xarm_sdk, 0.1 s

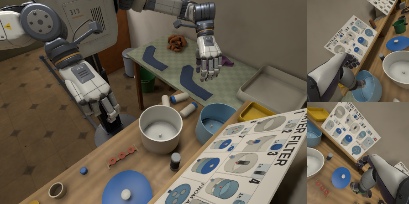R 508 -187 443, 1 -6 -100, 99 11 1, 54, tips 15 12 124, 24 81 125, 6 82 125, -10 40 66, -22 39 60. L 563 203 376, 15 -12 -98, -78 60 -19, 52, tips 15 -13 125, 21 -80 126, 4 -81 125, -12 -81 122, -28 -83 109. Base. Camera 803 -268 781, -49 44 -75, 68 73 -2
right.set_servo_cartesian([508.3, -186.8, 442.8, 179.7, 3.3, 96.2])
right.set_gripper_position(482)
right.move_thumb(15.3, 12.1, 124.4)
right.move_index(23.9, 81.1, 125.4)
right.move_middle(6.0, 81.8, 125.3)
right.move_ring(-9.9, 40.3, 66.4)
right.move_little(-21.5, 38.9, 59.8)
left.set_servo_cartesian([563.3, 202.8, 375.6, -168.8, 0.0, -127.6])
left.set_gripper_position(464)
left.move_thumb(15.2, -12.8, 124.5)
left.move_index(21.0, -80.0, 125.7)
left.move_middle(4.1, -80.6, 125.4)
left.move_ring(-12.4, -80.9, 121.6)
left.move_little(-27.5, -83.0, 109.4)
base.move(0.0, 0.0, 0.0)

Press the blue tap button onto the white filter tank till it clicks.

right.set_servo_cartesian([493.1, -207.8, 392.8, 180.0, 4.8, 99.2])
right.set_gripper_position(424)
right.move_thumb(15.3, 14.1, 124.4)
right.move_index(23.8, 77.1, 125.4)
right.move_middle(6.0, 78.8, 125.3)
right.move_ring(-10.0, 40.4, 66.3)
right.move_little(-20.7, 38.6, 59.6)
left.set_servo_cartesian([554.1, 189.1, 331.0, -163.2, -0.2, -145.1])
left.set_gripper_position(337)
left.move_thumb(15.2, -21.8, 124.5)
left.move_index(21.0, -75.0, 125.7)
left.move_middle(4.1, -75.6, 125.4)
left.move_ring(-12.4, -75.9, 121.6)
left.move_little(-27.3, -74.8, 109.3)
base.move(0.1, 0.0, 0.0)
